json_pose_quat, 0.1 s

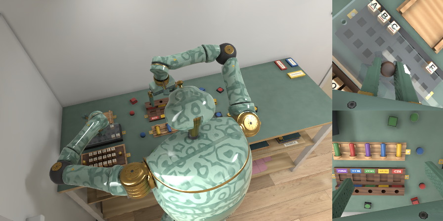R 410 -37 319, 0 0 -100, 0 100 0, 110. L 562 318 99, 40 15 -91, 35 -94 0, 21. Base. Camera -276 251 1140, 58 -25 -77, -46 -88 -6
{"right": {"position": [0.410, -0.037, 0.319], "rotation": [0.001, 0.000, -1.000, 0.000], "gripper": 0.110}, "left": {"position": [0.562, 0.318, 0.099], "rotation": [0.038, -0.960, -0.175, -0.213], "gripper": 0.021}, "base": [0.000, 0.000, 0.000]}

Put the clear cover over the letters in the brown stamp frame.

{"right": {"rotation": [0.000, 0.000, -1.000, 0.000]}, "left": {"position": [0.509, 0.330, 0.096], "rotation": [0.039, -0.961, -0.176, -0.209], "gripper": 0.010}}
